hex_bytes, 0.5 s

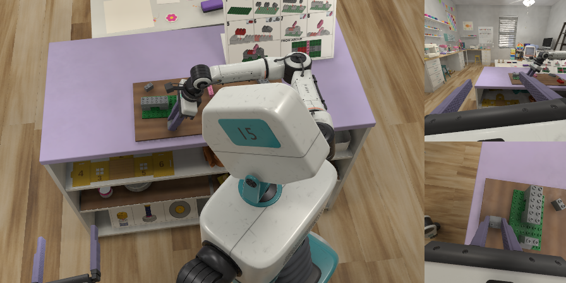R -159 1352 927, -42 91 -5, -11 0 99, 30. L -378 1117 421, -14 10 98, 97 -16 16, 128. Base. Camera 2182, -1 85 53, 100 1 0

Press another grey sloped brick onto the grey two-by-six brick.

96989B6487F780380EFFF800800800800800800000800800800
